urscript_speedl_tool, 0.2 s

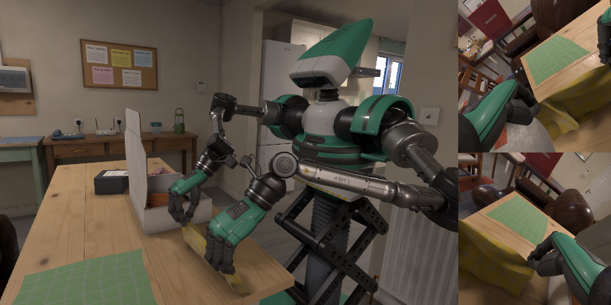R -108 320 619, -2 100 -8, -88 -5 -47, 0, tips 14 42 124, 22 50 126, 5 50 125, -13 47 122, -28 49 110. L 0 316 453, -3 99 11, 88 -3 47, 0, tips 16 -47 121, 16 -60 126, 3 -55 124, -12 -51 121, -28 -53 109. Base. Camera 1205, 1 21 98, 100 -3 0

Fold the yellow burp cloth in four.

speedl(in_tool([-0.006, 0.013, -0.080, -0.08, 0.05, 0.04]), a=5) # right
rq_move(255) # right
set_thumb([0.000, 0.000, 0.000]) # right
set_index([0.000, 0.000, 0.000]) # right
set_middle([0.000, 0.000, 0.000]) # right
set_ring([0.000, 0.000, 0.000]) # right
set_little([0.000, 0.000, 0.000]) # right
speedl(in_tool([0.006, -0.028, -0.069, 0.19, 0.04, 0.02]), a=5) # left
rq_move(255) # left
set_thumb([0.000, 0.000, 0.000]) # left
set_index([0.000, 0.000, 0.000]) # left
set_middle([0.000, 0.000, 0.000]) # left
set_ring([0.000, 0.000, 0.000]) # left
set_little([0.000, 0.000, 0.000]) # left
set_base([0.000, 0.000, 0.00])
